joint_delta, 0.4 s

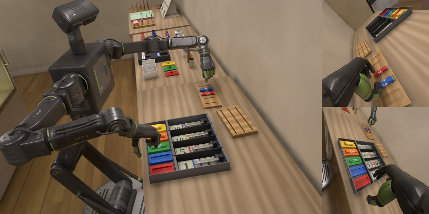R joints 92 97 -88 122 109 -60 -31, 353 -342 182, 1 0 -100, 63 78 0, 59, tips 15 10 124, 24 84 125, 7 84 126, -10 40 66, -21 39 59. L joints 69 48 -64 49 110 -83 -82, 555 369 84, 0 -1 -100, -22 97 -1, 17, tips 17 -25 106, 17 -69 107, 6 -43 74, -10 -41 66, -22 -39 59. Torso joints 453. Base. Camera 598 -1096 847, -19 83 -53, 98 14 -12

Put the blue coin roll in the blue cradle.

R500500500500500500500499t500500500i500500500m500500500r500500500l500500500 L506491500472495492484501t500500500i500500500m500500499l500500500 B500500500
